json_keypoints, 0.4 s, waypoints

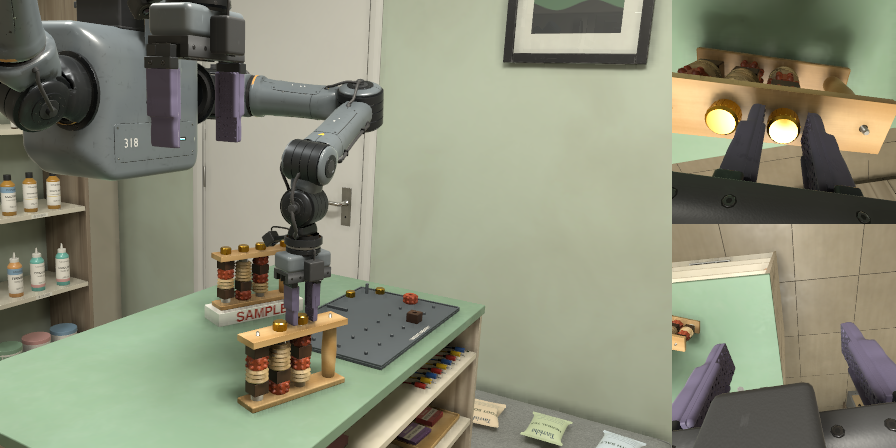R 511 -428 515, 0 0 -100, 0 -100 0, 94. L 390 36 151, 0 0 -100, 46 89 0, 33. Base. Camera 926 -977 563, -41 89 -20, 90 43 4
{"right": {"points": [510.7, -428.2, 635.0, 510.7, -371.2, 515.0, 510.6, -485.2, 515.0]}, "left": {"points": [390.2, 35.7, 271.1, 402.4, 59.7, 151.1, 378.2, 12.6, 151.0]}, "base": [0.0, 0.0, 0.000]}

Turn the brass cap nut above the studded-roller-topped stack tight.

{"left": {"points": [390.3, 35.7, 271.2, 394.9, 44.9, 151.2, 385.7, 27.2, 151.1]}, "base": [-0.2, -0.2, 0.000]}
